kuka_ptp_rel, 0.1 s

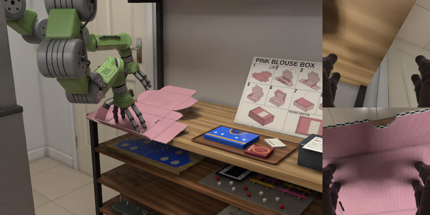R joints -32 -31 70 59 22 -100 -18, 456 -7 796, 30 0 -95, 14 99 4, 126, tips 18 -76 146, 18 73 146, -18 74 147, -18 -74 147. L joints 6 53 16 18 25 -81 -55, 760 266 855, 31 0 -95, -31 94 -10, 126, tips 19 75 147, 18 -74 146, -18 -74 146, -18 74 146. Torso joints 695. Base. Camera -516 -1045 1266, 72 64 -28, 66 -75 -1

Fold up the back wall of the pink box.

R: PTP_REL {A1 -0.40, A2 -0.52, A3 -0.23, A4 0.65, A5 -1.09, A6 0.93, A7 0.11}
R: GRIP(116.8)
L: PTP_REL {A1 -1.39, A2 -0.74, A3 0.85, A4 0.11, A5 -0.29, A6 -0.26, A7 1.32}
